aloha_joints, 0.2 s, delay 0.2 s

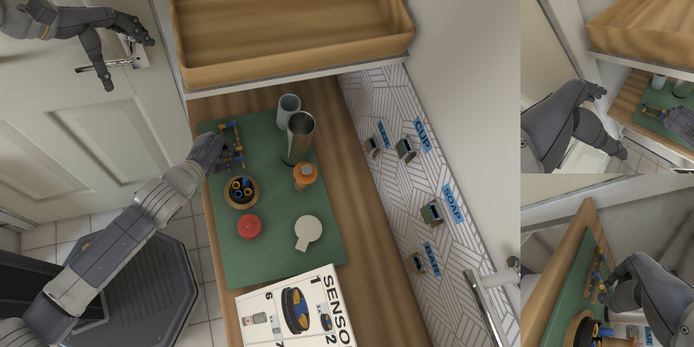R joints -72 5 40 80 8 -25 -60, 481 65 47, 64 -6 -77, 28 95 16, 0, tips 15 36 125, 16 57 126, 7 44 69, -10 41 61, -22 40 56. L joints 11 -18 1 143 2 -82 37, 354 226 242, 27 -34 -90, -77 -63 1, 96, tips 15 12 123, 21 -106 124, 4 -106 125, -13 -107 122, -28 -104 102. Torso joints 740. Base. Camera 410 -261 786, 15 34 -93, 93 -36 2
[0.190, -0.306, 0.014, 2.502, 0.036, -1.431, 0.651, 1.00, 0.015, 0.012, 0.123, 0.021, -0.106, 0.124, 0.004, -0.106, 0.125, -0.013, -0.107, 0.122, -0.028, -0.104, 0.102, -1.250, 0.094, 0.701, 1.388, 0.140, -0.440, -1.043, 0.00, 0.015, 0.036, 0.125, 0.016, 0.057, 0.126, 0.007, 0.044, 0.069, -0.010, 0.041, 0.061, -0.022, 0.040, 0.056, 0.740, 0.000, 0.000, 0.000]

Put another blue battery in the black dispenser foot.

[0.190, -0.305, 0.014, 2.501, 0.036, -1.432, 0.650, 1.00, 0.015, 0.012, 0.123, 0.021, -0.106, 0.124, 0.004, -0.106, 0.125, -0.013, -0.107, 0.122, -0.028, -0.104, 0.102, -1.412, 0.021, 0.760, 1.454, -0.369, -0.377, -0.029, 0.00, 0.016, 0.042, 0.123, 0.017, 0.052, 0.125, 0.007, 0.044, 0.070, -0.010, 0.041, 0.062, -0.021, 0.040, 0.056, 0.740, 0.000, 0.000, 0.000]
